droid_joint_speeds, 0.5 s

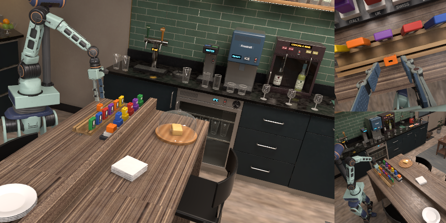R joints -14 13 41 116 -16 45 26, 325 341 119, 15 11 -98, 63 -78 1, 56. Torso joints 451. Base. Camera 2030 -442 842, -73 57 -39, 57 81 12

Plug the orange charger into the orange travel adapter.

[-0.03, 0.04, -0.02, 0.03, -0.05, -0.05, 0.05, 0.60, 0.000, 0.000, 0.000, 0.000]
